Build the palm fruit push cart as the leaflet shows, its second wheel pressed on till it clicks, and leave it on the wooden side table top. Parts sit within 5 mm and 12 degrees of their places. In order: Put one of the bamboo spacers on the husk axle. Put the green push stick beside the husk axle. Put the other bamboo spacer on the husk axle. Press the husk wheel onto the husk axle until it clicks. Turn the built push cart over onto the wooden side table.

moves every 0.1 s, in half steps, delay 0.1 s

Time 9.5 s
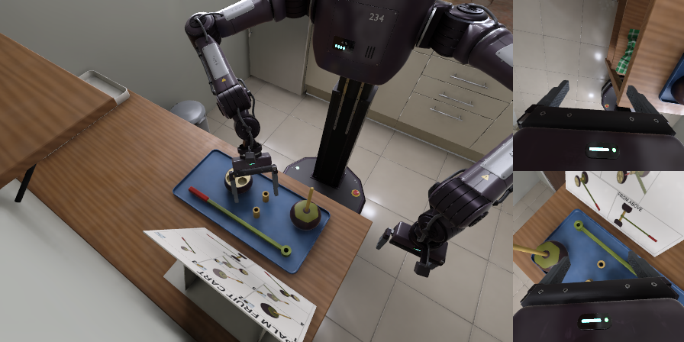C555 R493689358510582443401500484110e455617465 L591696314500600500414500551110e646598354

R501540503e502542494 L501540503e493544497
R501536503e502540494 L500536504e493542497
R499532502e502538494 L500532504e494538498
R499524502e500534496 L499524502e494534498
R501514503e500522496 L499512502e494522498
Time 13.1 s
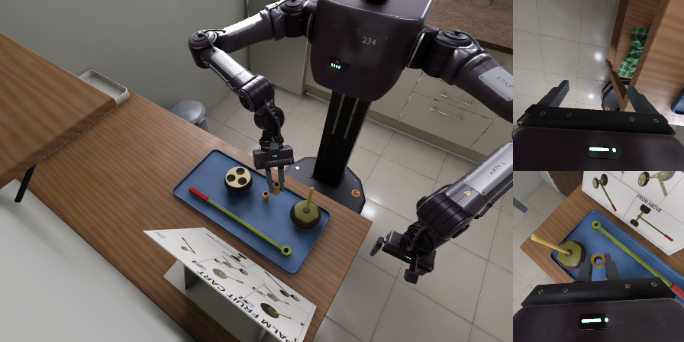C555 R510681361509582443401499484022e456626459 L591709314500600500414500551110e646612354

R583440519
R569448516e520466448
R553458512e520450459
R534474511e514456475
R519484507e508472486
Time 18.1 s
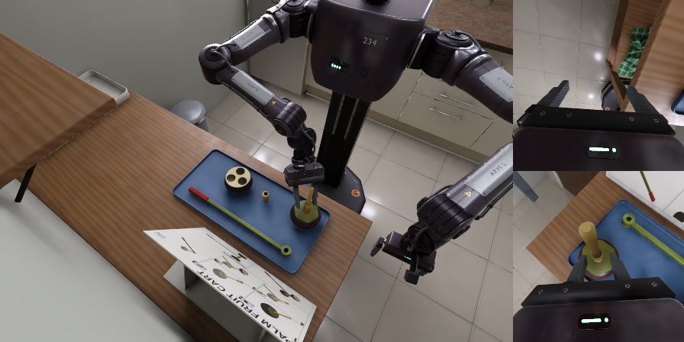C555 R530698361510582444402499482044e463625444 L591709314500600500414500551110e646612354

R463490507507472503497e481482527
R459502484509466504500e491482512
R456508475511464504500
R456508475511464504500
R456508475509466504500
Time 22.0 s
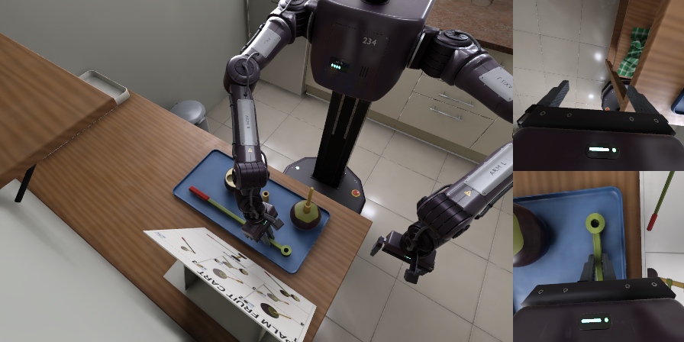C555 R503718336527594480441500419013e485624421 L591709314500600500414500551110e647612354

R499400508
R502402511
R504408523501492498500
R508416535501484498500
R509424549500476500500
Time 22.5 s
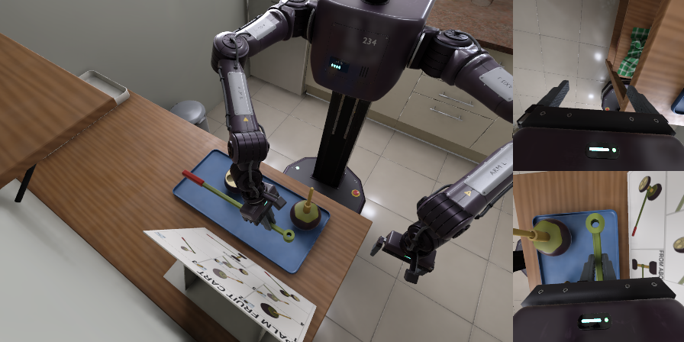C555 R503692339528594481444500417013e478610426 L591709314500600500414500551110e647612354

R511430560502470501500
R512434569502466501500
R514438570500466500500
R511448560501472498500
R508462546503478499500
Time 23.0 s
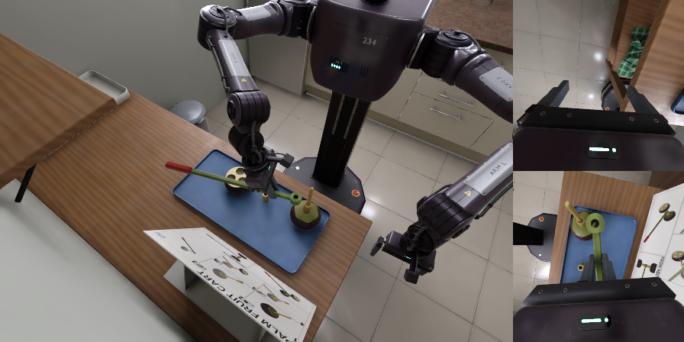C555 R506674355532594489470499405013e470597436 L591709314500600500414500551110e647612354

R505474532502486501500
R504484519500492500500
R502492511500496500500
hold
R500498504
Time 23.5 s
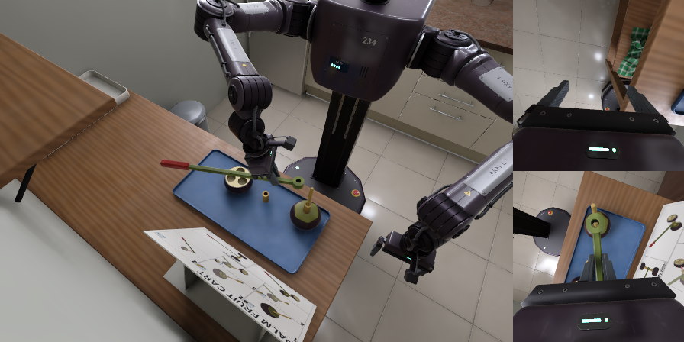C555 R507668361533594493480500402013e468593440 L591709314500600500414500551110e646612354

R500498504
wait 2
R527500497
R550502493
R547504495
R531506497
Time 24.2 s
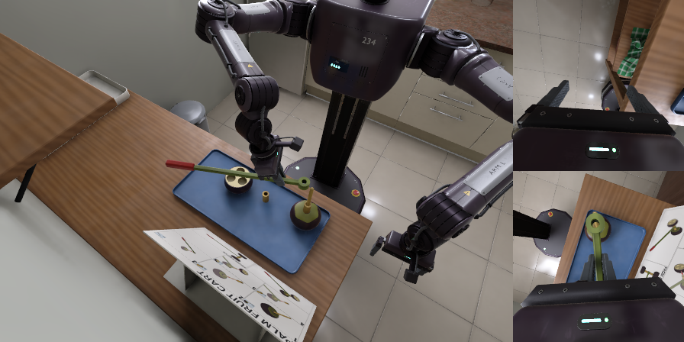C555 R513669360533594493480500402013e470594437 L591709314500600500414500551110e647612354

R515506499
R506508502
R500512504
R500518504
R499538504
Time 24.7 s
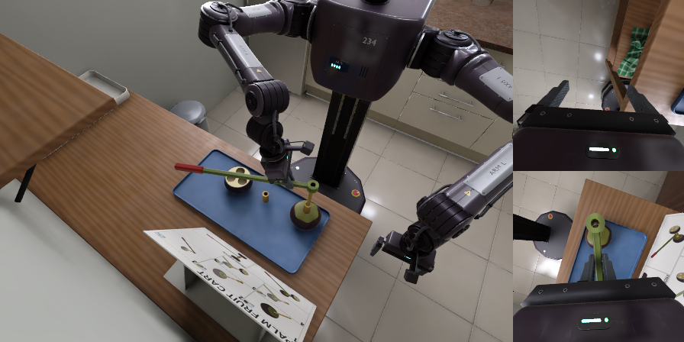C555 R518671359533594493480500402013e471595435 L591709314500600500414500551110e646612354

R499560504
R499566502498500495500
R499562502496500488500
R499558504497500486500
R500554504497500486500
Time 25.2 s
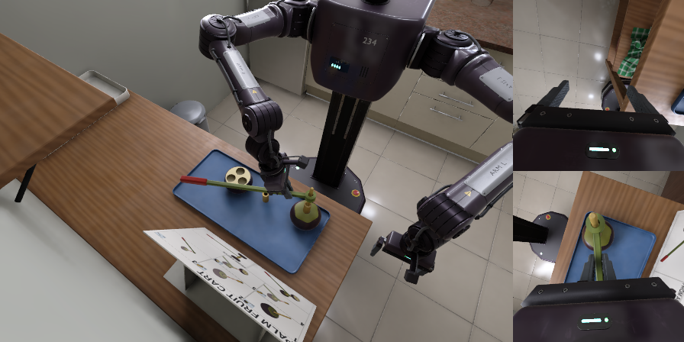C555 R518687359538592492480500402013e469604435 L591709314500600500414500551110e646612354

R500538504497500490500
R499520504499500497527
R499506504500500500500
hold
hold
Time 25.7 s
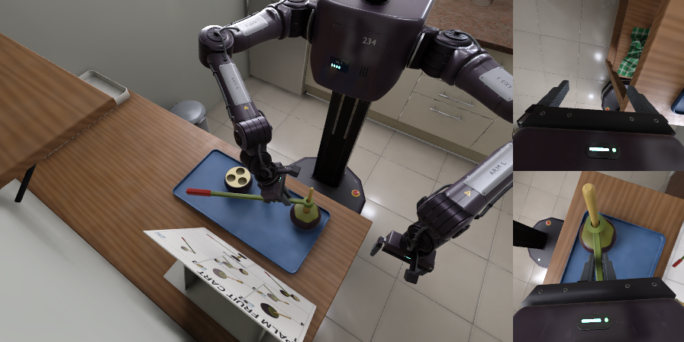C555 R518696359544589491480500402018e468611436 L591709314500600500414500551110e647612354

hold
hold
R501500503
hold
hold
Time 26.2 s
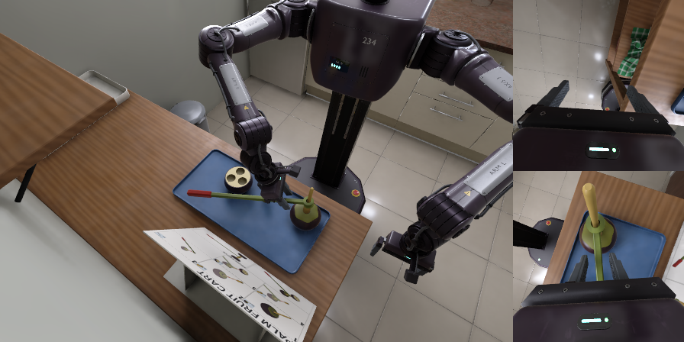C555 R518696359544589491480500402040e468611436 L591709314500600500414500551110e646612354

hold
R486470509500504500500
R473444515498512499500
R475456514498522499500
R484486513500532500500
R489498511498536499500
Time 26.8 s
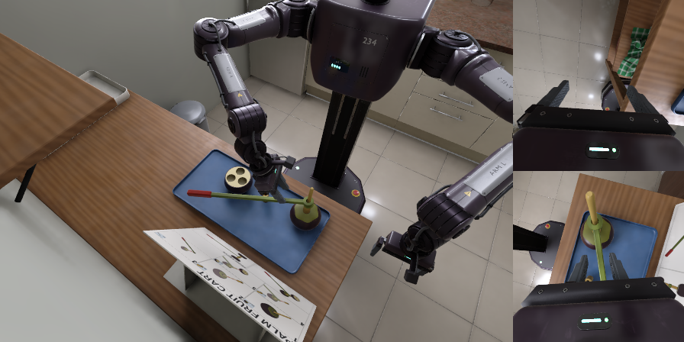C555 R514688361543589487471500404040e464608442 L591709314500600500414500551110e646612354

R489502511499536497503
R486504514499536497500
R485502516498536499500
R485504516498536499500
R486502514498536499500
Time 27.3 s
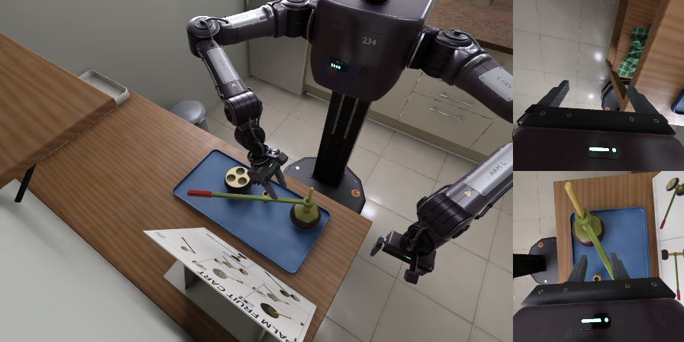C555 R510689364537589472440499420043e458612452 L591709314500600500414500551110e646612354

R486504514498536499500
R486504514498536499500
R486504514498538499500
R486506514498538499500
R486508514498536499500
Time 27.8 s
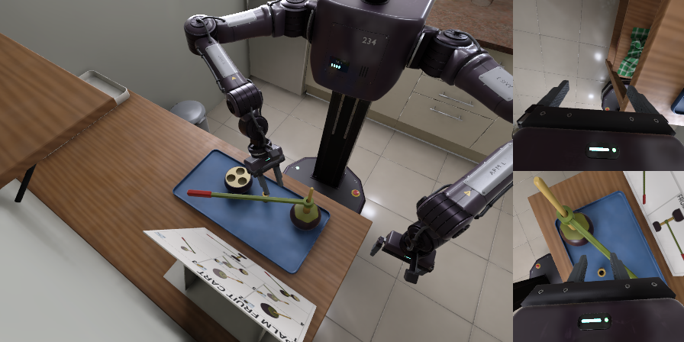C555 R506690367525588459416499446043e454615461 L591709314500600500414500551110e646612354

R486510514498536499500e496500509
R483522517499536497500e498506510
R479534520498534499500
R483546521500530500500
R487548517500522500500
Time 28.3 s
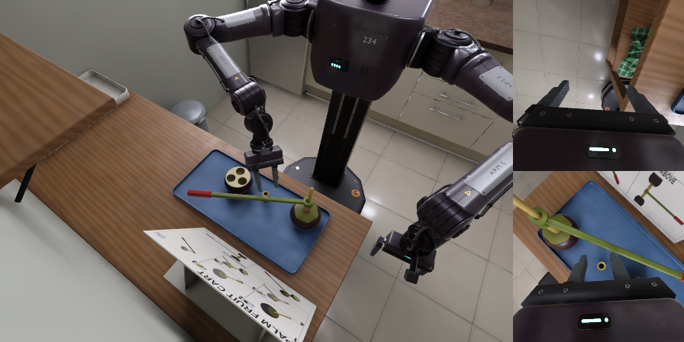C555 R502696371510587451402499478043e453618465 L591709314500600500414500551110e646611354

R490538509498514499500
R493524506500510500500
R496510505
R500502504
R501500503
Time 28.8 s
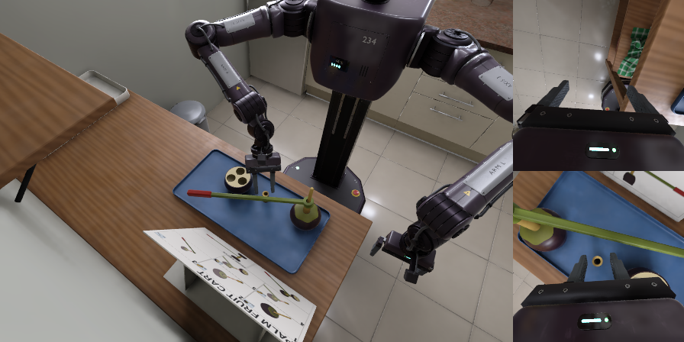C555 R499705373504587451400500492043e453622466 L591709314500600500414500551110e646611354

hold
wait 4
R500498500
hold
hold
hold
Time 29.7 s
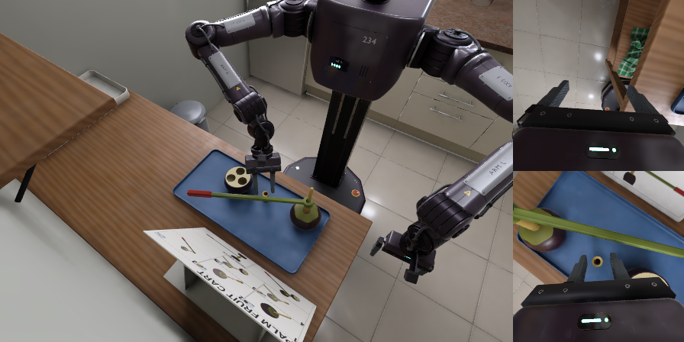C555 R499705373504587451400500492043e454622465 L591709314500600500414500551110e646611354

R504524501
R506548500
R504552501
R501542503
R500524504
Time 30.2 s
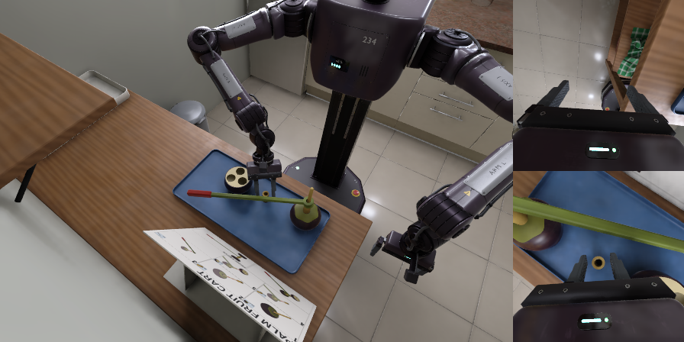C555 R500714373504587451400500492043e454626464 L591709314500600500414500551110e646611354

hold
R499498502
R499498502498500499460
R500498500498500499460
R499500502500500500460
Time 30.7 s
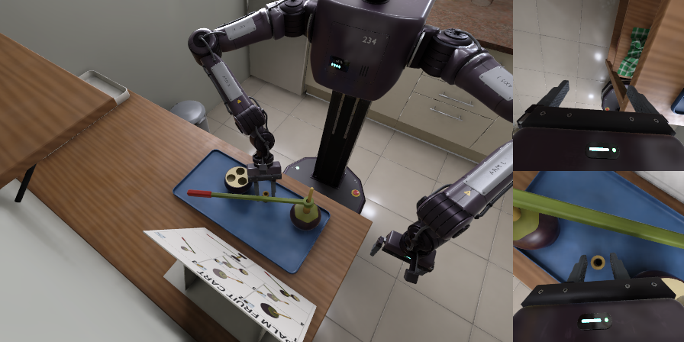C555 R500716373504587450400500492043e455628464 L591709314500600500414500551110e646611354

hold
hold
R501498503500500500468
hold
hold
hold
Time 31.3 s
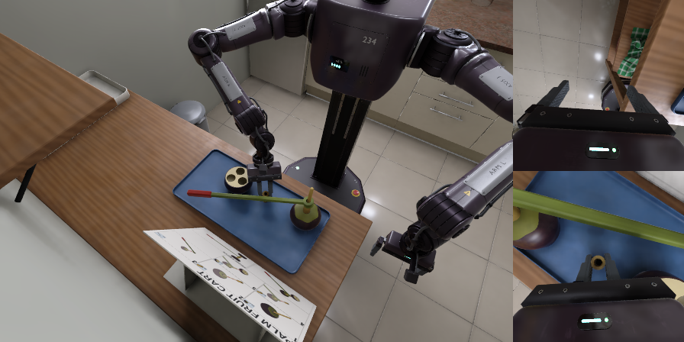C555 R500716373504587451400500492022e455628464 L591709314500600500414500551110e646611354

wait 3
R499456502
R502414501
R511400500e494452493
R522404498
R540412492
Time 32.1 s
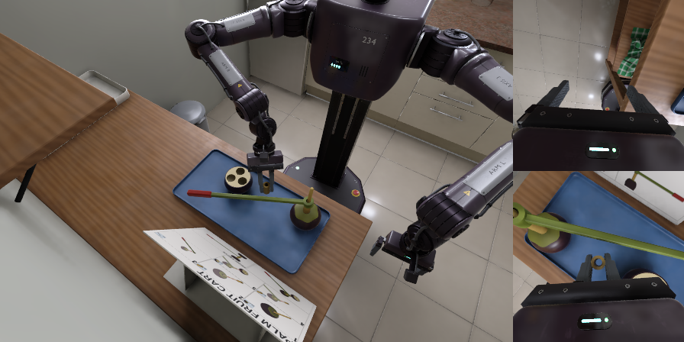C555 R502696372504587450400500492022e454619464 L591709314500600500414500551110e646612354

R556422487
R568428485
R572432485
R572434485
R570436486
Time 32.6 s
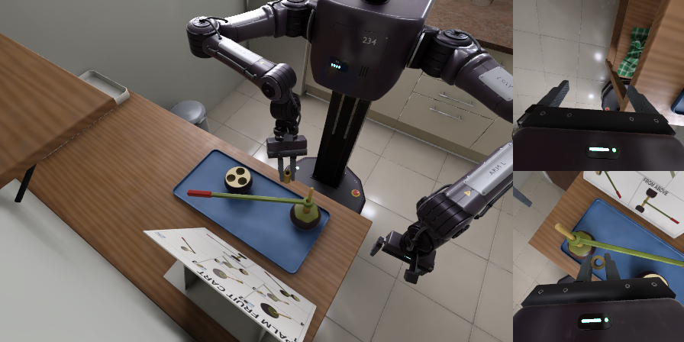C555 R518678368504587450400500492022e458612451 L591709314500600500414500551110e646612354

R557444490e534456451
R543458493e530446467
R527472496e524464477
R516482498e514484486
R508490501
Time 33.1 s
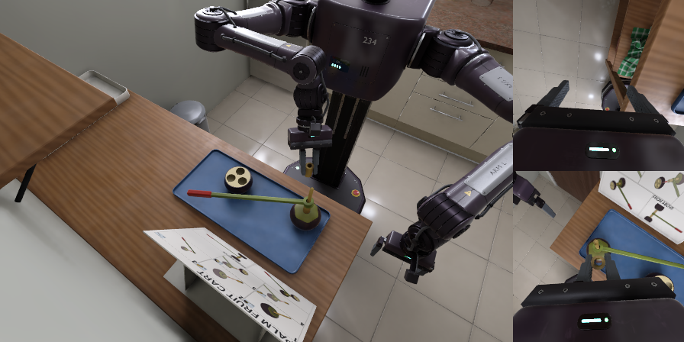C555 R531667365504587451400500492022e467600439 L591709314500600500414500551110e646612354

hold
R501498503
hold
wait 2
R501500475
R503504448
